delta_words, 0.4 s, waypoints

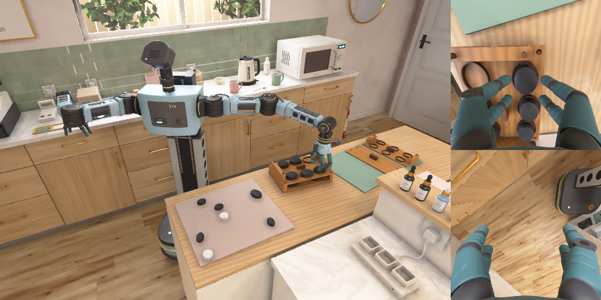R -894 734 1385, 0 100 0, 99 0 -16, 112, tips 19 -66 131, 19 66 131, -19 66 131, -19 -66 131. L 443 808 1096, 0 100 0, 26 0 -97, 45, tips 19 30 131, 19 -31 131, -19 -30 131, -19 31 131. Base. Camera 916, -2 54 84, 100 4 0

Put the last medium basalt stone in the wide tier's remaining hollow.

R right 0 tipaway 0 L left 153 up 29 near 51 cw 28 open 1t500501500i500500500m500500500r500501500 B500500500
